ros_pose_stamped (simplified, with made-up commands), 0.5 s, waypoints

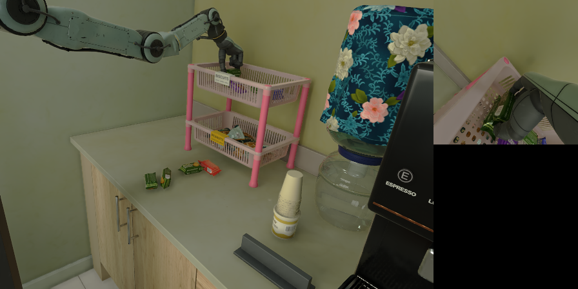R 917 -97 362, -5 -25 -97, 98 -19 0, 42, tips 19 15 148, 20 98 150, 8 54 76, -14 51 68. Base. Camera -292 -818 632, 77 49 -40, 56 -82 8
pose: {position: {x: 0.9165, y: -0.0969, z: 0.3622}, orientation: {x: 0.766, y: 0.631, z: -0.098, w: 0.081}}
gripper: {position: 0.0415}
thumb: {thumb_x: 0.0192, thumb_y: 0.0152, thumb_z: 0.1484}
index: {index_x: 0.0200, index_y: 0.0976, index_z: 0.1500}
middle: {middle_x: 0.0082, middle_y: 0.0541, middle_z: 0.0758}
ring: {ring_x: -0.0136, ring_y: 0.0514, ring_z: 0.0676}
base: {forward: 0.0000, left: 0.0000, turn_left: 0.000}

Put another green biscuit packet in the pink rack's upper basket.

pose: {position: {x: 0.9161, y: -0.0974, z: 0.3603}, orientation: {x: 0.765, y: 0.631, z: -0.096, w: 0.086}}
gripper: {position: 0.0629}
thumb: {thumb_x: 0.0191, thumb_y: -0.0011, thumb_z: 0.1488}
index: {index_x: 0.0196, index_y: 0.1135, index_z: 0.1505}
middle: {middle_x: 0.0082, middle_y: 0.0526, middle_z: 0.0878}
ring: {ring_x: -0.0135, ring_y: 0.0507, ring_z: 0.0774}
base: {forward: 0.0000, left: 0.0000, turn_left: -0.001}
